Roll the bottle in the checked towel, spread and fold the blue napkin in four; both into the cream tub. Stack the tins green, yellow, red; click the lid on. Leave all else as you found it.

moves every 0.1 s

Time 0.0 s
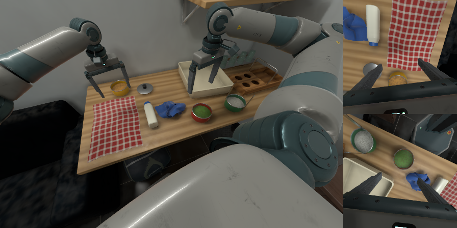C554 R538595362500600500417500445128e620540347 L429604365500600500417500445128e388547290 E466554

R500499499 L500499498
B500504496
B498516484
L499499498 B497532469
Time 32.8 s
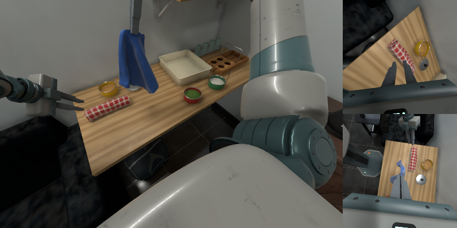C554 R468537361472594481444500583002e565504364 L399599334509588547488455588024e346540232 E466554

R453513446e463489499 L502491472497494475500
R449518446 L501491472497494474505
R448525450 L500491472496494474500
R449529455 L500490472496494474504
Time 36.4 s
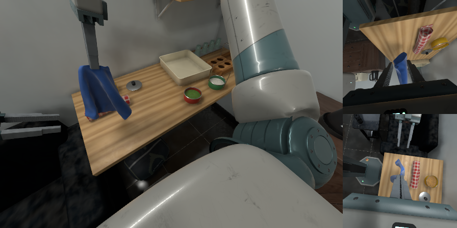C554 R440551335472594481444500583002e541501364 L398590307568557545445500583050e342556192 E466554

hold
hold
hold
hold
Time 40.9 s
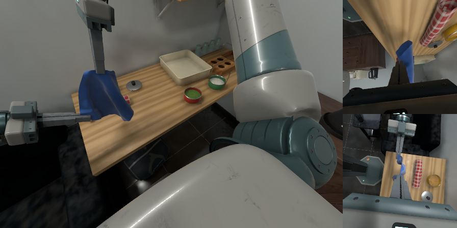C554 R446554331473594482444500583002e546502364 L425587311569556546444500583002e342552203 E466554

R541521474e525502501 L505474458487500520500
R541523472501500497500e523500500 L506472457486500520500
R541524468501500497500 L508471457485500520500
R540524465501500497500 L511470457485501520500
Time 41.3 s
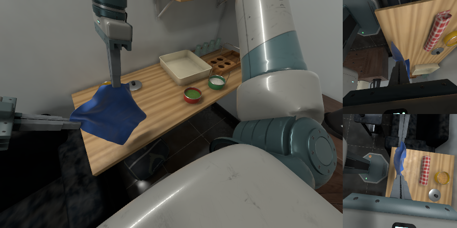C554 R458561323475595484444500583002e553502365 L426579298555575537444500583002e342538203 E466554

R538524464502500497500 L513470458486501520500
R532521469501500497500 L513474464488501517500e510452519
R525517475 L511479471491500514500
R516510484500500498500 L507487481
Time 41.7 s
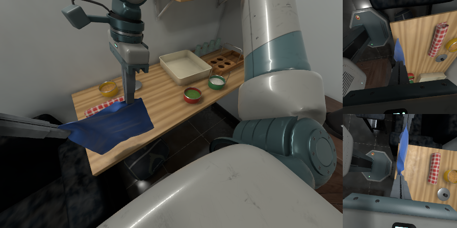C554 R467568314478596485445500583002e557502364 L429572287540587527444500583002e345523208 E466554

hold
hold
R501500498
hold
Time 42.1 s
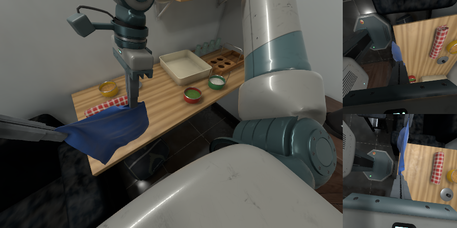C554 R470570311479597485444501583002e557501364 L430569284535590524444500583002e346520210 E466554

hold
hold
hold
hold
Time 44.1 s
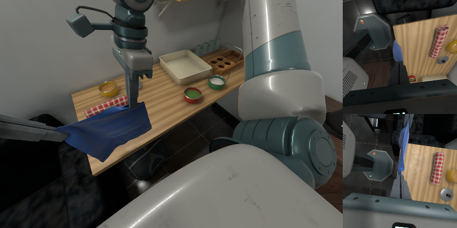C554 R470570311479597485444501583002e557501364 L430569284536590524444500583002e346520210 E466554

hold
hold
hold
R501501500 L500501500
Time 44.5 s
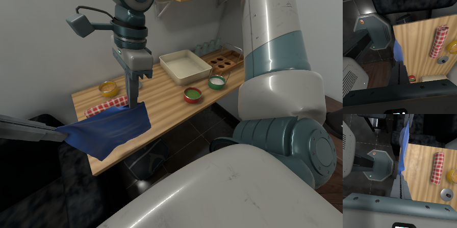C554 R470570311479597485444501583002e557501364 L430569284536590524444500583002e346520210 E466554

R498511503500502500500e497503502 L498510504499500501500
R495523509500504499500 L494522511
R489539517500507498500 L488538520498500502500
R484550524500510497500 L481550528498500503500
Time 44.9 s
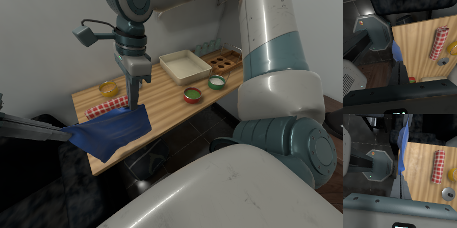C554 R468575313479597486447501585002e555504366 L428575287535591523445500583002e345523212 E466554

R479557531500515495500e476526512 L476557535497500504500
R477558536500519494500e472525510 L473559539497500506500
R475557538501522494500 L472558542497500507500
R474556540501523494500 L471556543497499508500e504522538
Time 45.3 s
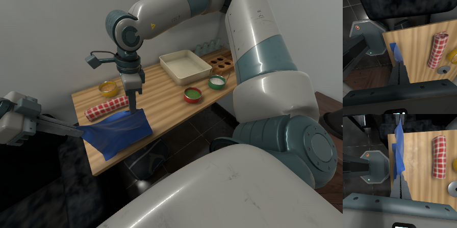C554 R461593323484598488463505593002e547511369 L421593299531593519445501583002e345531221 E466554

R474555541502523494500 L470556544496499508500e506521540
R473555542501523493500 L470555544496499507500e507522539
R473555541501523493500 L469555545496500507500e509521540
R473554541501523494500 L470554544497500507500
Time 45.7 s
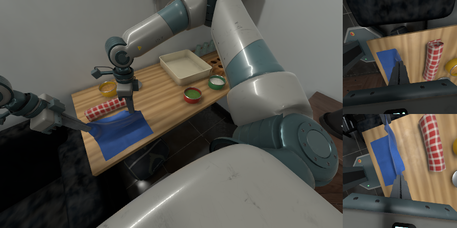C554 R453611336489599492487507599002e536520371 L411610312524596514444502583002e347538233 E466554

R475550538502521495500 L472550541497500507500
R478545535502518496500 L475544536498500506500
R480539531502515497500 L478538532498500505500
R482536528502512497500 L480534529499500504500
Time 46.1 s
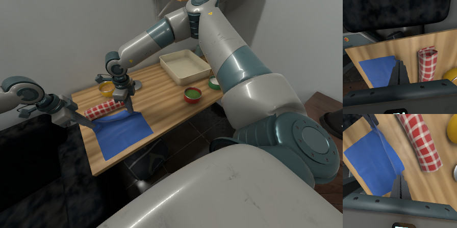C554 R445626348494600495509506599002e527529371 L403626324518598511445501583002e350544243 E466554

R483531525502510498500 L483530526499499504500
R485527522501508498500 L486525522
R490518515501506499500 L491517515
R495510508501503500510 L495509508500500501510
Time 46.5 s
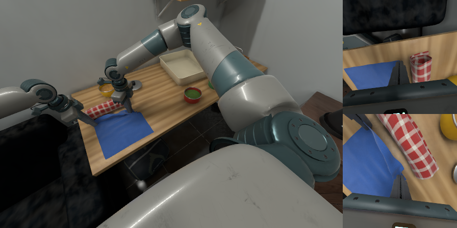C554 R440635355496600496518505598002e520535371 L398634332515598509444501583002e353549250 E466554

R499505503
Re499502500
hold
R501505501500500500513 L500502500500500501512
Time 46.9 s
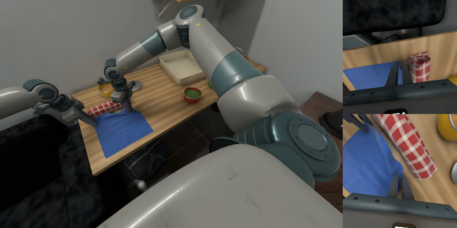C554 R439635356496600497519503598011e519535371 L397635333515598509444501583012e353550251 E466554

hold
R501505500499500500512 L501501499500500500512
hold
R502505501 L501500499
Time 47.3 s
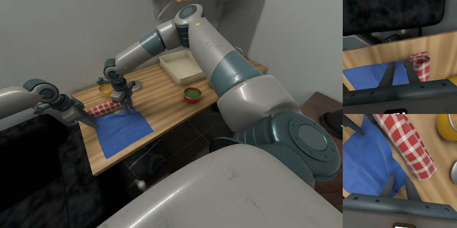C554 R439635356496600498520503598035e519535371 L397635333515598509445500583036e353550251 E466554

R503503508 L501491499
R505502516e504505502 L503481497500500501500e500487500
R507501525 L512472488498500503500e501479501
R508500530 L523470477496500506500e503473504
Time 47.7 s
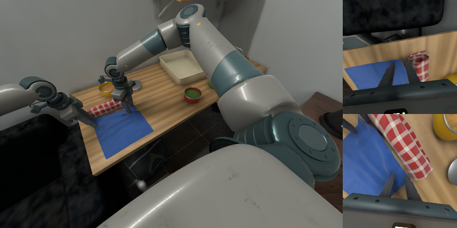C554 R440635360497600497520503598036e521535371 L398631332514599509444500583036e353547251 E466554

R508495529 L535477465494500509500e505474507
R508488525500499501500 L540485459493500510497e510477515
R507478513500496501500 L537491462494500509497
R508470500501492501500 L530495468495500508497
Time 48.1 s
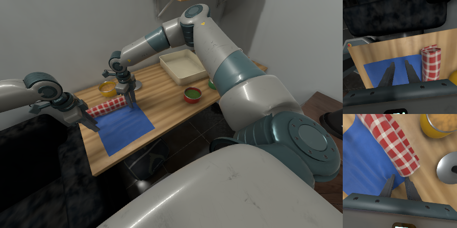C554 R442632368496600497519504598036e525534371 L409625321505600503444500583036e355539253 E466554

R510475487501486500500 L519497479
R513483480502481499500 L510499488498500502497
R514491476501478499500
R515495474501476499500 L501499499499500500500
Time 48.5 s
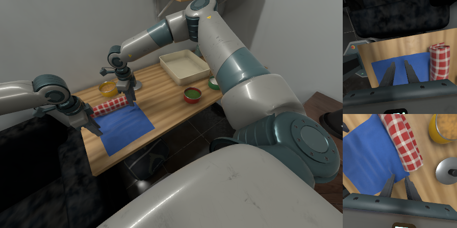C554 R445626363497600498501502600036e528530372 L413625316500600501444500583033e356537255 E466554

R516497473501476499500 L501499499
R517497473501476499500
R517497473501476499500
R516497473501476499500
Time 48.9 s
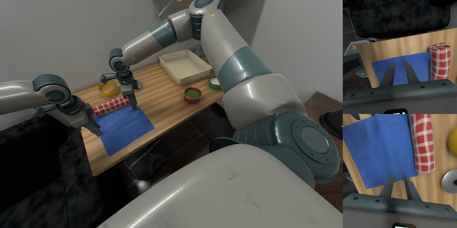C554 R450626355498600498475501597036e530529372 L413625316500600500444500583033e357537256 E466554

R516497474501476499500
R515498475501477499497e501495499
R513498478501480499497
R511498483501485499500
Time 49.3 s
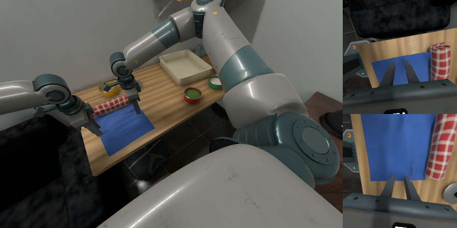C554 R455625348499600499452500588033e531527372 L413625316500600500444500583033e357537256 E466554

R507498489501490499500
R504499494
hold
hold
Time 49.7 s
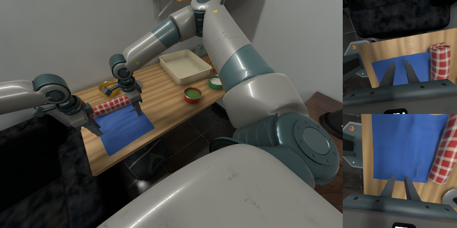C554 R456625345500600500444500583033e531526371 L413625316500600500444500583033e357537256 E466554

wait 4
L500499499
hold
hold
R499504505500498500500 L500505502500498500500
R497511511500497500500 L500511505500497500500
R497519515500496500500 L500520507500496500500
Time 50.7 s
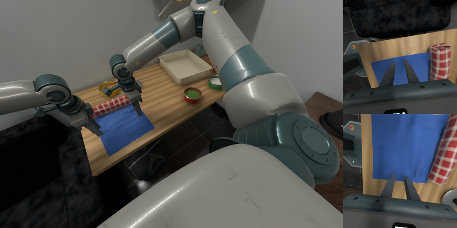C554 R456626346500600500443500582033e531527372 L413626317500600500443500582033e357538256 E466554

R497526514500496500500 L499526507500496500500
R498527510 L500528505
R499525505 L500525502
R500517501 L501517500
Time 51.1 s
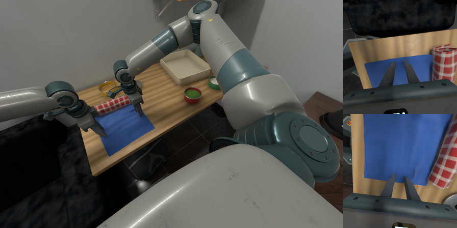C554 R455634350500600500440500580033e530533372 L413634318500600500440501580033e358543258 E466554

hold
hold
hold
R501504499499500500490 L501504499500500500490
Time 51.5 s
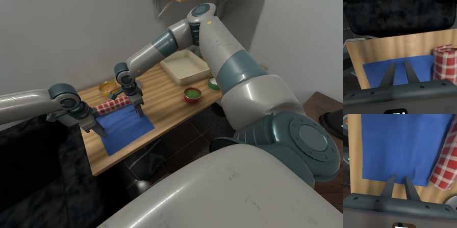C554 R455635351500600500440500580033e529534373 L413635319500600500440500580033e357545259 E466554

hold
R501504499500500500497
L500504499500500500497
hold
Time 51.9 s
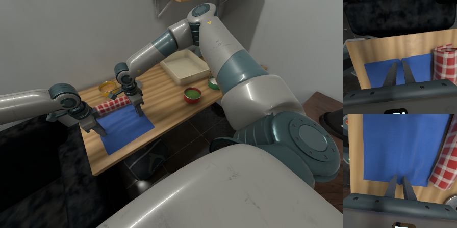C554 R455635351500600500440500580020e529534373 L413635319500600500440500580020e357545259 E466554

hold
R501504499499500500490 L500503499500500499490
R501503499
hold
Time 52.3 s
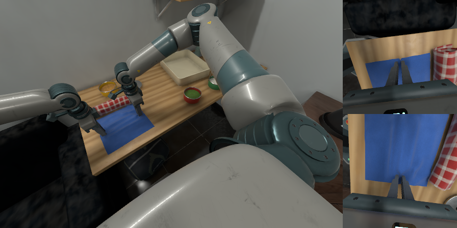C554 R455635351500600500440500580011e529534373 L413635319500600500440500580011e357545259 E466554

hold
R501503499500500500495 L500503499500500500495
R501502499500500500495 L500502499500500500495
L500502499500500500495
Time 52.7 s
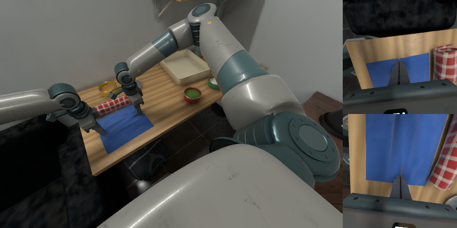C554 R455635351500600500440500580002e530534373 L413635319500600500440500580002e357545259 E466554

R501501499 L500501499e501498501
R501495499 L500495499
R501484499e502490499 L500484499
R499468501e502480497 L499468501
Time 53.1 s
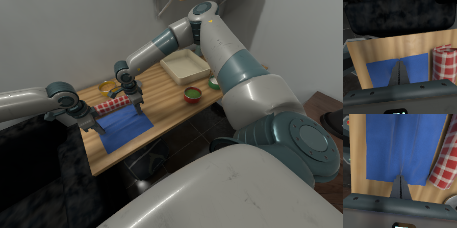C554 R455633350500600500440500580002e530533372 L413633319501600500440500580001e358543258 E466554

R496451504e502471495 L495451504
R490442509500501500500 L489443511500501500500
R483441516500502500500 L480440520500502500500
R476443522500503500500 L473442527500503500500
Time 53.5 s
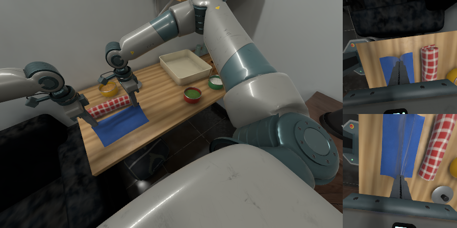C554 R451616354500600500441500581002e531524371 L409616323501600500441500581001e357534256 E466554

R472445526500503499500 L469444531500503500500
R476455520500503499500 L474455524500503500500
R487472506500503500500 L485473510
R502496488 L500496491500502501500e498497496
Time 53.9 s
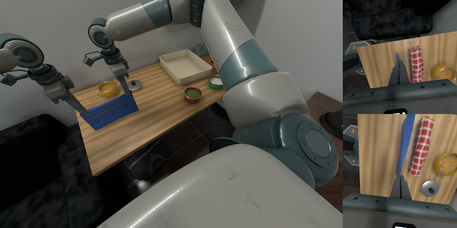C554 R445603359500600499444501583002e528518369 L401603330501600500444501583001e359528256 E466554

R516517472 L514518473e494505492
R526532460 L525531461e491511489
R531539454e507510504 L531539454e491516490
R533541452 L532541452
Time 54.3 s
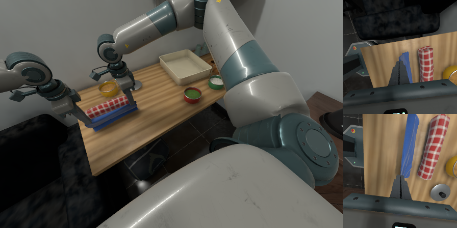C554 R452613348500600500444500583002e530520370 L408613318500600500444499583001e356530253 E466554

R533542452 L532543452
R532544454 L531544454
R529545457 L529545457
R525542463 L526542463
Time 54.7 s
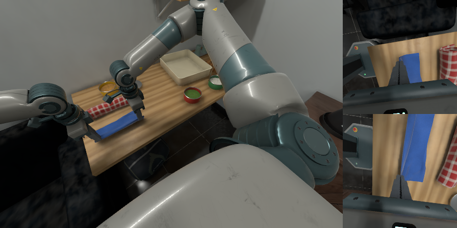C554 R461627334500600500444500583002e530525371 L417627305500600500444499583001e354537252 E466554

R520535469 L521535470
R515524478 L515524479
R509513487 L509513487
hold
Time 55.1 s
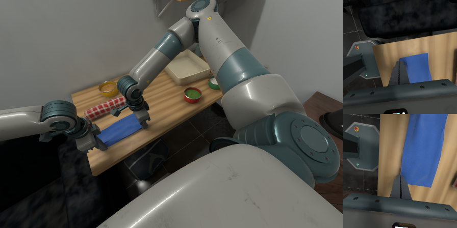C554 R465634327500600500444500583002e528531372 L422634298500600500444500583001e354543252 E466554

hold
hold
hold
R501499499500500500518 L500499499500500500519
hold
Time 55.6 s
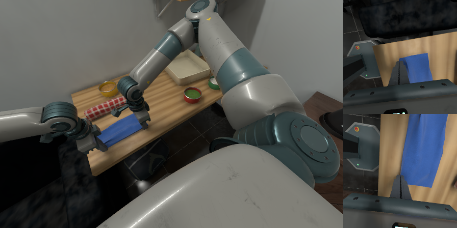C554 R466635327500600500444500583004e528531372 L422635298500600500444500583004e354544252 E466554

hold
hold
R500498500 L501497500
R500488500e500489498 L501488500e501490500
R501478499500499500508 L500478502500501500508
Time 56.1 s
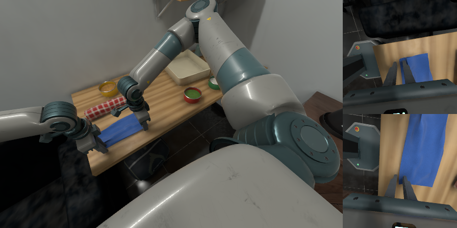C554 R466634327500600500444500583020e528531372 L422634298500600500444500583020e354543252 E466554

R502473495501493500500 L497474507499507499500
R503476491501487500506 L494476514499514499505
R503483487502481500500 L492482521499520499500
R501489486502477501500 L492488525499523499500
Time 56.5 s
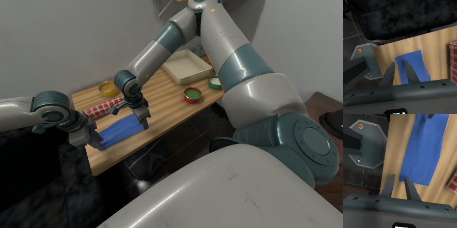C554 R466627326500600500438500578034e529525371 L421628301501600499451501587034e354538252 E466554

R499494485502475501500 L493493528499524499500
R497497484502475501500 L495496528498525498500
R495498483502475501500e483496495 L497498528499525498500
R493499483502475500500 L500499528499525498500
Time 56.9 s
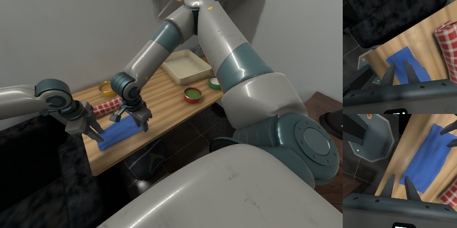C554 R465625321498600503418497557034e525524370 L418625310502600496479504598034e357538256 E466554

R491499484503474500500 L501499527500525498500e511501518
R490499486503474500500 L503499526499525498500e512504520
R488499487503475500500 L504499525500525498500e513503520
R487499488502475500500 L505499524500525498500
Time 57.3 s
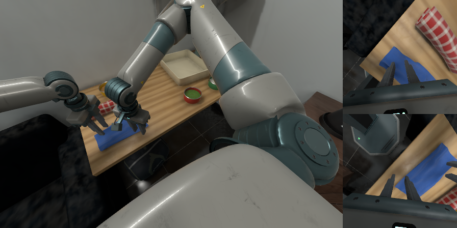C554 R462626316497600505405496532034e518522367 L419625319504600494507505600034e360539262 E466554

R486499489502475500500 L507499523500526497500
R485498490503475500500 L507499522500526497500
R484498491503475500500 L508499521500525497500
R484499492503475500500 L508499519500525497500
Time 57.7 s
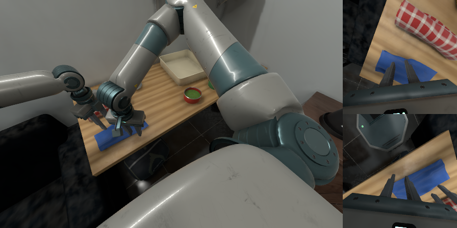C554 R458625313496600507400496508034e511522365 L420625325505600493531505595034e364541267 E466554

R483499494503474500500e483497492 L509499518500525497500
R483499495503474500500 L509499517500525497500
R483499497504475499500 L510499515500525497500
R482499498504475499500 L511499513500525497500
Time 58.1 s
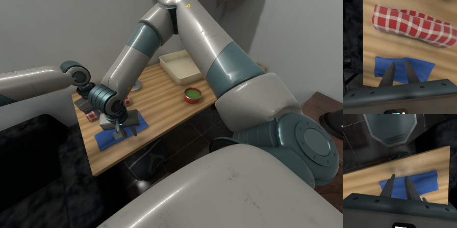C554 R453625312494599509402496480034e506521362 L423625331506599491556504583034e368543272 E466554

R480499502504475499500 L513499510500525497500e513504515
R479499504503476499500 L513499507500524497500e511503512
R482499505503479499500 L512499505500521497500
R486499504502484499500 L510499503500516497500
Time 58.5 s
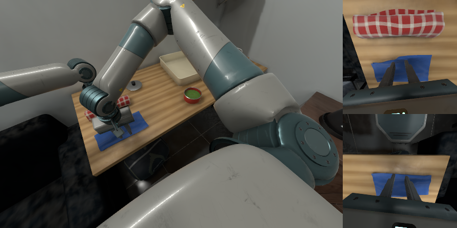C554 R446625313493599511412499452034e502520360 L427625334507599488578502563034e371544276 E466554

R491498503502490500500 L506498501501510498500
R495499501501495500500
L502499499
hold
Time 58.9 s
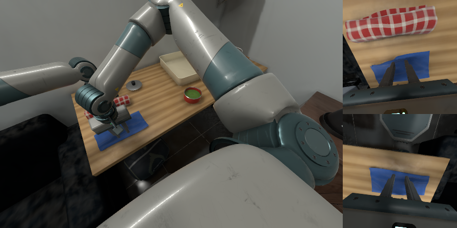C554 R443625313493599512417500445034e501520360 L429625335508599488583500556034e372544276 E466554

hold
R498505502 L502505497500501500500
R495511504500501500500 L502511494
R493520505 L503519492
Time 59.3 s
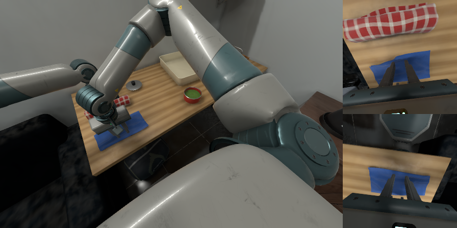C554 R442627314493599512417500445034e500521360 L429627334508599488583500555034e372545276 E466554

R494524504e492518501 L502524493500501500500
R496525502500501500500 L502525495
R499522501 L501523497
R500515499 L501515499
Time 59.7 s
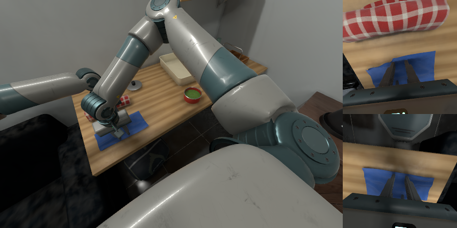C554 R441635315493599511416500446034e498527360 L429635333508599488584500554034e372550276 E466554

L501508499
hold
R501505500500500500490 L501504499500500500490
R501505500500500500490 L501504499500500500490
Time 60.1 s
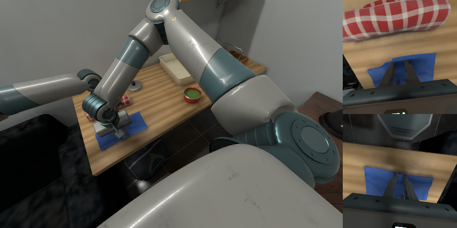C554 R440635316492599512416500446024e497528361 L429635333507599488584500554034e371551277 E466554

R501504500500500500497 L501504499500500500490
hold
L501504499499500499500
hold
